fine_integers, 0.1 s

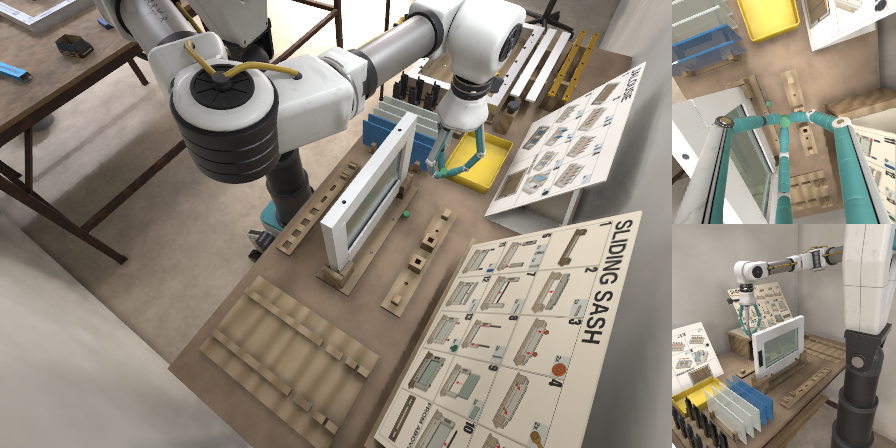R 547 -45 1035, 1 1 -100, 63 -78 0, 14, tips 0 -12 199, 13 8 199, -12 7 199. Base. Camera 610 -532 1590, -31 40 -86, 86 51 -7
54685,-4499,103485,-29540,-10503,-198,1422,0,-1165,19853,1252,767,19897,-1212,739,19873,0,0,0

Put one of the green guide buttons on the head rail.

49875,-3694,108080,-29350,-11016,-54,0,0,-87,19474,-217,-58,19308,296,-151,19278,-20,-12,-1
